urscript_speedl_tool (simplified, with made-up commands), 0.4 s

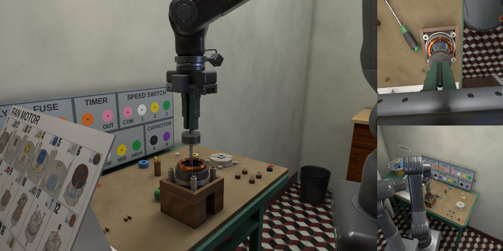R 4 143 589, 0 100 0, 75 0 -66, 8. Base. Camera 381, 0 24 97, 100 1 0

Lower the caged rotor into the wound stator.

speedl(in_tool([0.001, 0.000, 0.027, 0.00, 0.00, 0.00]), a=5)
rq_move(255)
set_base([0.000, 0.000, 0.000])
